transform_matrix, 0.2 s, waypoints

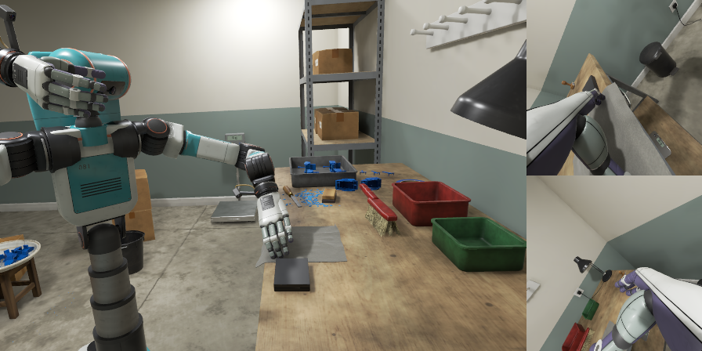R 479 -86 422, 24 95 -20, 91 -29 -30, 93, tips 15 -10 122, 21 103 119, 4 105 123, -13 105 119, -28 101 98. L 540 279 -6, 20 24 -95, -71 70 3, 93, tips 15 37 105, 21 -131 99, 4 -132 103, -12 -132 99, -32 -124 77. Camera 1157 -298 391, -73 64 -24, 67 74 -5
right matrix: 0.344 0.907 0.242 0.479 0.106 -0.294 0.950 -0.086 0.933 -0.301 -0.198 0.422; gripper: 0.093; thumb: 0.015 -0.010 0.122; index: 0.021 0.103 0.119; middle: 0.004 0.105 0.123; ring: -0.013 0.105 0.119; little: -0.028 0.101 0.098
left matrix: -0.676 -0.710 0.198 0.540 -0.668 0.704 0.242 0.279 -0.311 0.031 -0.950 -0.006; gripper: 0.093; thumb: 0.015 0.037 0.105; index: 0.021 -0.131 0.099; middle: 0.004 -0.132 0.103; ring: -0.012 -0.132 0.099; little: -0.032 -0.124 0.077

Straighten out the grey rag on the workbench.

right matrix: 0.344 0.907 0.242 0.479 0.107 -0.294 0.950 -0.086 0.933 -0.301 -0.198 0.422
left matrix: -0.658 -0.728 0.192 0.542 -0.686 0.685 0.247 0.282 -0.311 0.031 -0.950 -0.009; thumb: 0.018 0.037 0.105; index: 0.023 -0.130 0.100; little: -0.031 -0.124 0.077
